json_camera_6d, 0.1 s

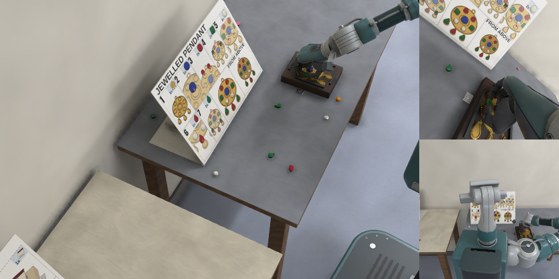R 312 -207 1901, 4 58 82, -88 -37 30, 3, tips 18 33 106, 18 58 108, 7 45 63, -10 42 56, -22 42 51. Base. Camera 1471, -3 -58 -81
{"arm": {"position": [0.312, -0.207, 1.901], "rotation": [-0.472, 0.729, -0.496, -0.881, -0.367, 0.299], "gripper": 0.003, "thumb": [0.018, 0.033, 0.106], "index": [0.018, 0.058, 0.108], "middle": [0.007, 0.045, 0.063], "ring": [-0.010, 0.042, 0.056], "little": [-0.022, 0.042, 0.051]}, "base": [0.000, 0.000, 0.000]}

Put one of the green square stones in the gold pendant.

{"arm": {"position": [0.312, -0.205, 1.904], "rotation": [-0.471, 0.729, -0.496, -0.881, -0.367, 0.298], "gripper": 0.000, "thumb": [0.019, 0.037, 0.105], "index": [0.019, 0.053, 0.106], "middle": [0.007, 0.044, 0.063], "ring": [-0.010, 0.041, 0.057], "little": [-0.021, 0.041, 0.051]}, "base": [0.000, 0.000, 0.000]}
